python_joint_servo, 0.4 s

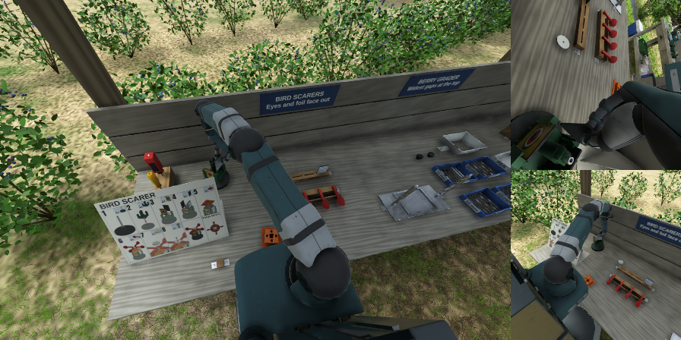R joints -22 66 45 99 142, 601 225 183, -12 35 -93, -60 -77 -21, 0, tips 14 32 126, 21 45 120, 7 46 118. Torso joints 709. Base. Camera 13 160 852, 59 -11 -80, -17 -98 0
arm.servo_j([-0.379, 1.150, 0.785, 1.723, 2.481])
arm.gripper.move(0.000)
arm.move_thumb(0.014, 0.032, 0.126)
arm.move_index(0.021, 0.045, 0.120)
arm.move_middle(0.007, 0.046, 0.118)
torso.move(0.709)
base.move(0.000, 0.000, 0.000)

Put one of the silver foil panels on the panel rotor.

arm.servo_j([-0.379, 1.184, 0.762, 1.720, 2.478])
arm.move_thumb(0.014, 0.044, 0.123)
arm.move_index(0.020, 0.041, 0.117)
arm.move_middle(0.005, 0.042, 0.116)
